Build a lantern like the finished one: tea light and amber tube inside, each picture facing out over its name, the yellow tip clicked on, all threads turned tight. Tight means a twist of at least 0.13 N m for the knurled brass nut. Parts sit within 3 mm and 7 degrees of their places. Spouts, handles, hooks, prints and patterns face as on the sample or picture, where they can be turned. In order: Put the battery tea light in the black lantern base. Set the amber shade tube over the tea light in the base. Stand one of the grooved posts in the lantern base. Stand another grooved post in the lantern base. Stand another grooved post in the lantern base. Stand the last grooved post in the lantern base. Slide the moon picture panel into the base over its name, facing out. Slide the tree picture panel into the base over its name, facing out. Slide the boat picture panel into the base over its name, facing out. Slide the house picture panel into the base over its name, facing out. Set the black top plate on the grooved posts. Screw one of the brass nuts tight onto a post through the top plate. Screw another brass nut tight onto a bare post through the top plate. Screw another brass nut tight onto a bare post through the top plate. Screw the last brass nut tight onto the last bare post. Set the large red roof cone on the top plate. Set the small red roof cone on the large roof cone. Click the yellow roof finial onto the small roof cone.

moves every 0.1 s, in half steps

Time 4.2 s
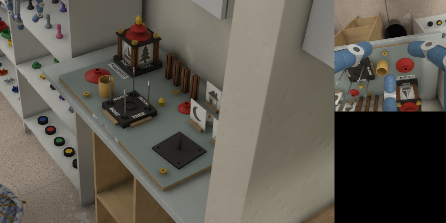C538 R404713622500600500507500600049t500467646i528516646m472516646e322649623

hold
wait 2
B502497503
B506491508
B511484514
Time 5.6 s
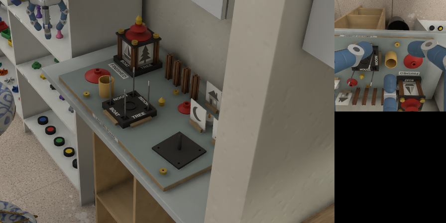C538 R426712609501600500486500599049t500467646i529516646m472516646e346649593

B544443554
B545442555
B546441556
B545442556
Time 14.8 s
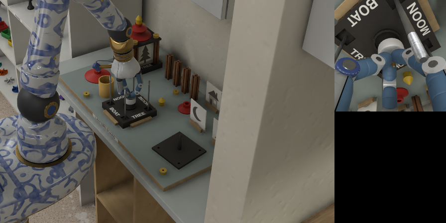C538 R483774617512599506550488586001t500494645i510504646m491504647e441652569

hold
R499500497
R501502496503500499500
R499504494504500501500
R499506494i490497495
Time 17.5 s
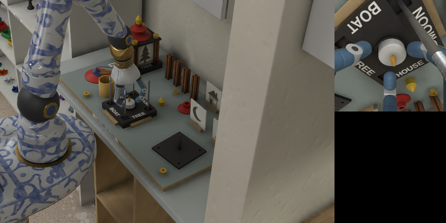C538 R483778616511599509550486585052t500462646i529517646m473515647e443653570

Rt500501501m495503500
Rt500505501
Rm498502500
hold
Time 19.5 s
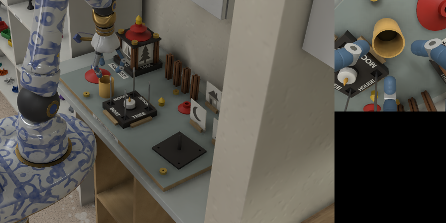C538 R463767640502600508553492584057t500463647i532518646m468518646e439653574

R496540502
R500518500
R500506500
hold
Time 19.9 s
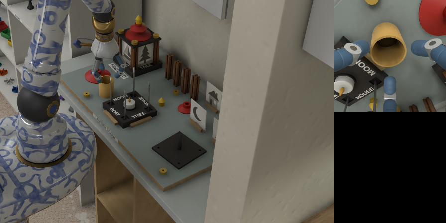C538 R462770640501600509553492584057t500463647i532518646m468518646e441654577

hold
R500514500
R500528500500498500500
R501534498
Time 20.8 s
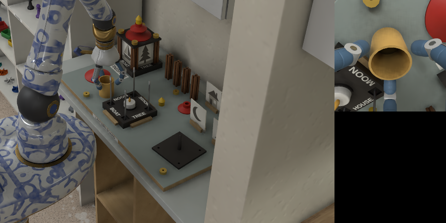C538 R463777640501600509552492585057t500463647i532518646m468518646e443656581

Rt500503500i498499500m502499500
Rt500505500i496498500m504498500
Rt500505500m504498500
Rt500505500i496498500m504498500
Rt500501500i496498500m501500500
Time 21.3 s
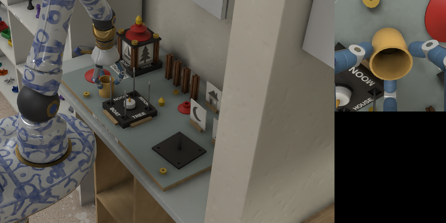C538 R463777640501600509552492585050t500468647i529517646m471517647e443656581

Rt500504498i495496498m506497498
Rt500509497i489493496m512493496
Rt500514495i484490493m518490493
R500498500i484491494m516490494
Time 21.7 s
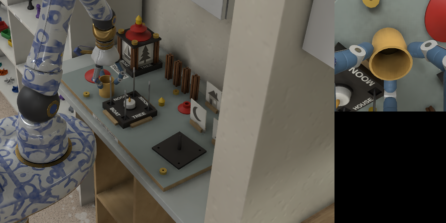C538 R463777640501600509552492585047t500469646i527516646m473516646e443656581

R500494500
R500484500
R501458498500504500500
R505430496500508500500m516491494
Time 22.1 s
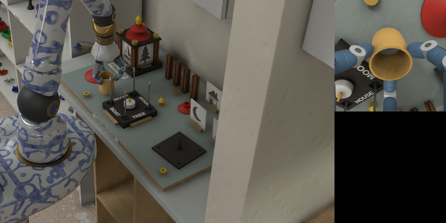C538 R463773640501600509553492584046t500469646i527516646m472515646e442655578

R510400488500512500500
R519384479499516502500
R532384461499520502500
R548400445500522500500
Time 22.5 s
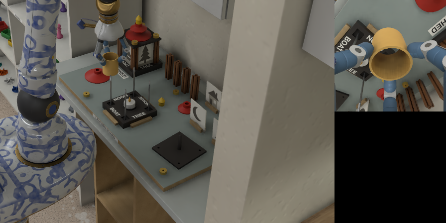C538 R468749634502600509564492576046t500469646i527516646m473515646e434650565

R561444432500522500500
R565494426497520501500
R561550432497518501500
R548586445498516499500
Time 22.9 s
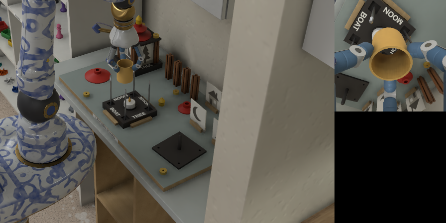C538 R480751620503600508574492567046t500469646i527516646m473515646e433649559

R530596465500512500500
R515586481
R504562493498502499500
R499538497
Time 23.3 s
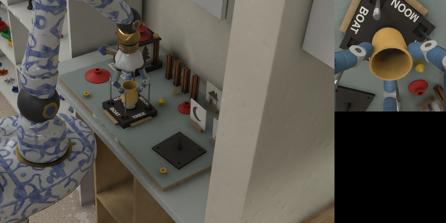C538 R483766616503600508577493564046t500469646i527516646m473515646e440651565

R500518500
hold
hold
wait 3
R500504500
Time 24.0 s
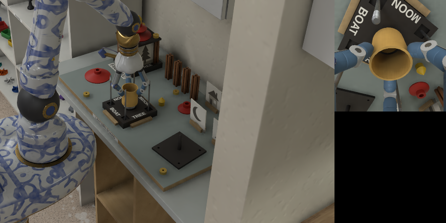C538 R483768616503600508577493564046t500469646i527516646m473515646e441651566

R500508500
R500510500498500499500
R500510500
R500510500
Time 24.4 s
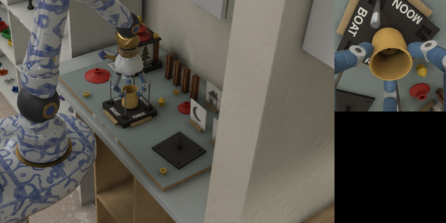C538 R483770616504600507576493564046t500469646i527516646m473515646e442652568

R500510500i485490494
R500508500
R500508500
hold
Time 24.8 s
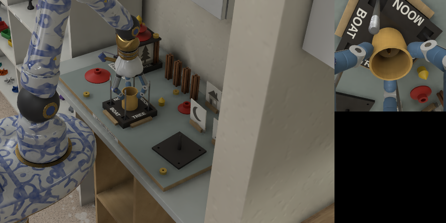C538 R483772616504600507576493564046t500469646i527516646m473516646e443652569

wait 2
Rt500510497i489493496m512493496
Rt500503499i496497499m504498499
Rt500499500i501500500m499500500
Rt500499500i501501500m499501500
Rt500498500i501501500m499501500
Rt500498500i502501500m498501500
Rt500498500
hold
R500498500t500499500
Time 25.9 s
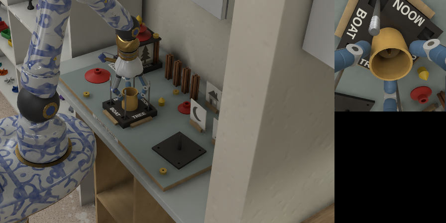C538 R483772616504600507576493564054t500465646i531517646m470517646e443652569

R500494500t500499500m499501500
R500486500t500499500i501501500
R500472500
R500458500
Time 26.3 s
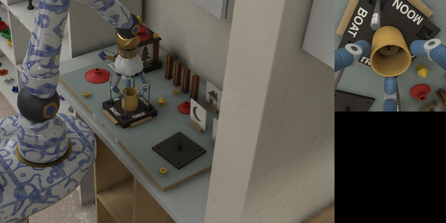C538 R483769617504600507576492564056t500464646i531518646m469518646e441652567

R505436503501496498500
R514420512502488497500
R536424536503472492500
R559442560503456488500
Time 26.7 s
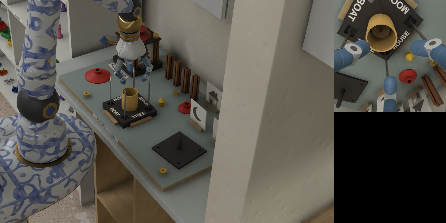C538 R485756618505599509572490568056t500464646i532518646m469518646e437650562

R577466579505442482500
R587482586505434477500
R589496590505430474500
R589508590505432474500e556530556
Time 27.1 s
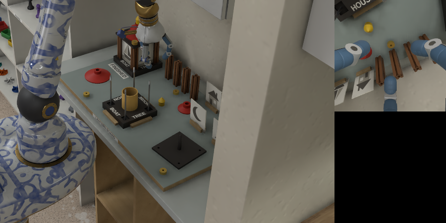C538 R504750638514598516529480594056t500464646i532518646m469518646e447654572

R587518586502438475500
R582526580501448477500
R564536563501466484500
R545542544504484491500
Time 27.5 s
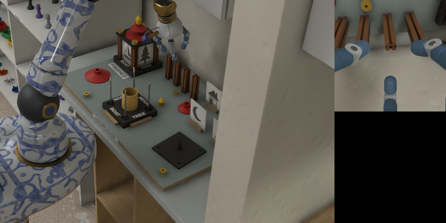C538 R520754654521595522491479597056t500464646i532518646m469518646e459662583

R522538524503494495500
R508530510
R500518500
hold
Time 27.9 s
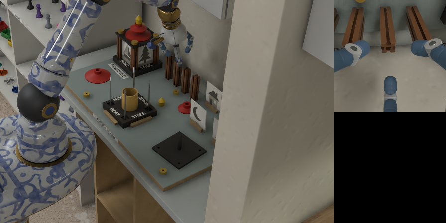C538 R523760658522595524488478597056t500464646i532518646m469518646e462666586

hold
hold
R500502500t500502500i498499500m502499500
R500506500t500508500i493496500m507496500
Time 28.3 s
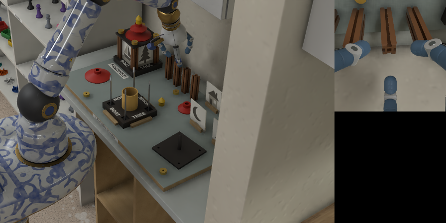C538 R523761657522594524488478597054t500465646i531518646m469518646e462666586

R500510500500502500500t500501500i499499500m502499500
R500516500t500505499i493496498m507496498
R500536500499502502500t500503500i498499500m503498500
R500554500495502504500i497498500m503498500
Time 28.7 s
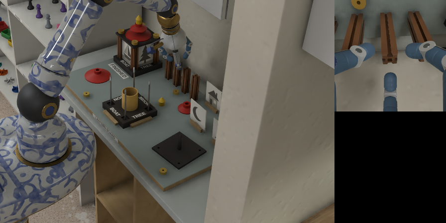C538 R523767657522595523489479597042t500471646i525515646m475514646e463667588

R503562502481500518500t500503501i498499501m502498501
R505560503468500531500t500503501i497498501
R505556503468500531500t500503499i496498499m504497499
R502550501476500522500t500509497i489494496m512494496
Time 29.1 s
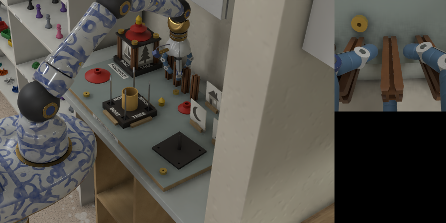C538 R523778657506600505491495600036t500474647i523513646m477513646e473681597

R498536499488500511500t500500499i499500500m501500500
R500524500t500498501m497502501
Rm494503502
R500502500500500500500
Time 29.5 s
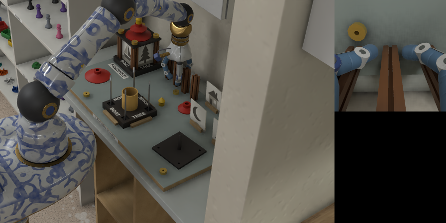C538 R523784657501600500492500600034t500475646i521513646m479512646e475687600

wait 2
Rt500503500i498499500m502499500
Rt500505500i497498500m504498500
Rt500505500
Rt500505500i497498500m504498500
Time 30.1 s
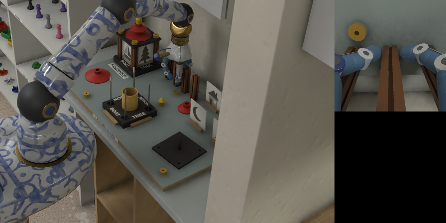C538 R523784657501600499492501600028t500479647i519511646m481511646e476687601

Rt500505500i497498500m504498500
Rt500505500i496498500m504498500
Rt500505500i496498500m504498500
Rt500502499i497498499m503498499
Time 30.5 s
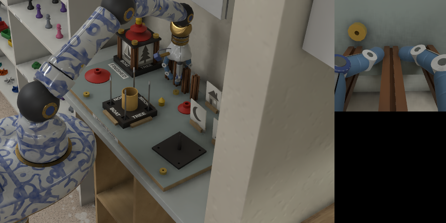C538 R523784657501600500492501600021t500483647i517511647m483510647e476687600

Rt500508495i490493494m511494494
Rt500514492i483489489m518490489
R500498500t500516492i481488488m519489488
R500488500
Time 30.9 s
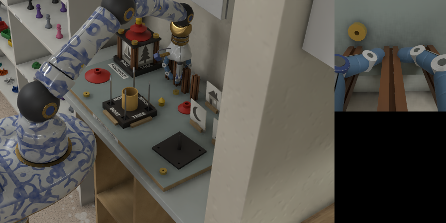C538 R523784657501600499492501600018t500484646i516510646m486508645e476687600

R500476500t500513494i485490491m514492492
R500462500t500510495i488491493m511494494
R498456499
R487468491500506500500
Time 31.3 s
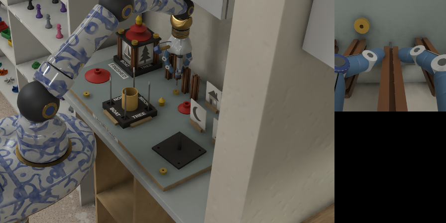C538 R523777657501600500492500600018t500484646i516510646m485508645e474684599

R471486486500516500500
R449492479500530500500
R434490476499544502500
R416480478499562502500t500511495i487490493m512493494
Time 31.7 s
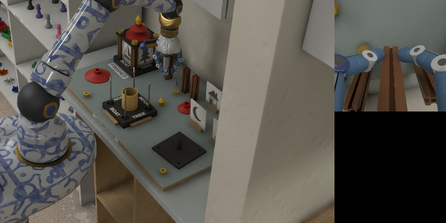C538 R514774653501600500512500599018t500484646i516510646m485508645e467675596

R406470486497580501500t500513494i485488491m514492492
R405456492498590499500t500514493i484487490m516491491
R412446495500592500500t500515492i483487489m517491490
R431432488499592502500
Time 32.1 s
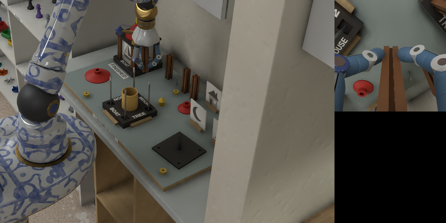C538 R495766651502600501567498574018t500484646i516509646m486508645e452664592

R449420476499590502500m516491491
R473418454499584502500
R491424434499574502500
R496444430499552502500
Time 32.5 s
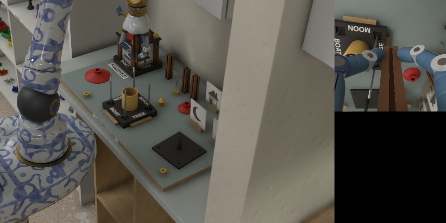C538 R488748640501600501598499518018t500484646i516510646m486508645e442656582

R491464437497530501500
R491488458498514499500
R493504481t500513494i485488491m513492493
Rt500511495i487489493m511494495
